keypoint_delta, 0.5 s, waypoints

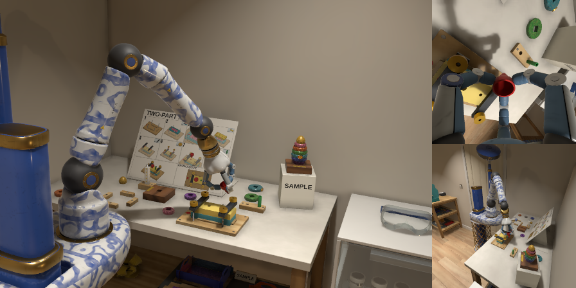R 60 605 1481, 36 90 24, 93 -32 -18, 31, tips 0 -24 132, 20 11 132, -19 11 132. Base. Camera 708, 1 29 96, 100 -4 0

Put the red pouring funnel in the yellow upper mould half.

R488499481423507437401540452t500503498i495497498m504498498 B500500500
